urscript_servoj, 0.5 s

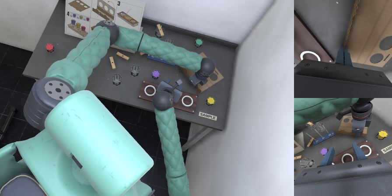R joints 18 10 -56 120 -12 -81 -139, 619 147 155, 75 25 -62, 31 -95 0, 56. L joints 55 32 -76 92 60 -84 -39, 771 105 25, 1 0 -100, 99 -10 1, 1. Torso joints 870. Base. Camera 61 -101 1349, 31 22 -93, 76 -65 10
servoj([0.3216, 0.1829, -0.9703, 2.0986, -0.2134, -1.4181, -2.4335]) # right
rq_move(125) # right
servoj([0.9589, 0.5665, -1.3330, 1.6018, 1.0470, -1.4701, -0.6756]) # left
rq_move(253) # left
set_torso([0.870])
set_base([0.000, 0.000, 0.0000])

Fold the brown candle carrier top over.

servoj([0.9785, 0.6220, -1.3711, 1.6367, 1.0750, -1.4444, -0.9922]) # left
rq_move(254) # left
set_base([0.000, 0.000, -0.0002])
